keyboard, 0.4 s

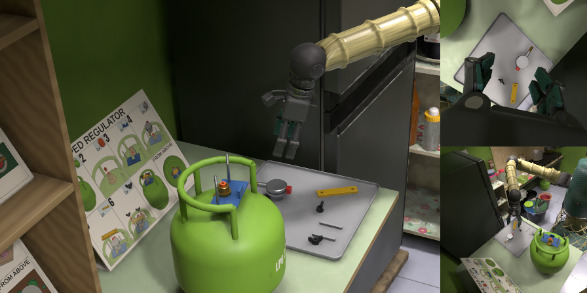R 88 952 1536, -25 96 9, 7 -8 99, 79. Camera 1167, -4 53 85, 100 7 0

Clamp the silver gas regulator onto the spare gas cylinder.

> d17 f88 w40 k6 e15 l12
